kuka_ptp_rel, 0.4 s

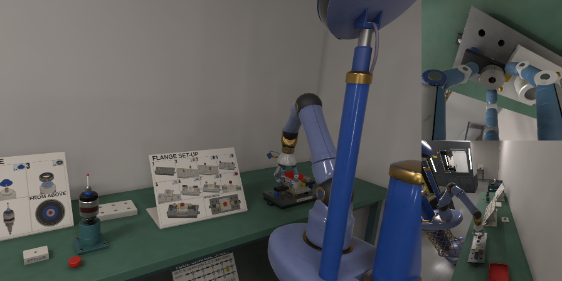R joints 17 37 -16 90 13 55 56, 510 -247 108, 1 0 -100, -7 -100 0, 44, tips 0 -30 146, 26 15 147, -26 15 146. Torso joints 585. Base. Camera -517 850 641, 82 -53 -23, -53 -85 5

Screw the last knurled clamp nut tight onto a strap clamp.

PTP_REL {A1 6.89, A2 -0.74, A3 10.08, A4 -0.07, A5 -7.58, A6 -0.59, A7 -39.81}
GRIP(45.0)
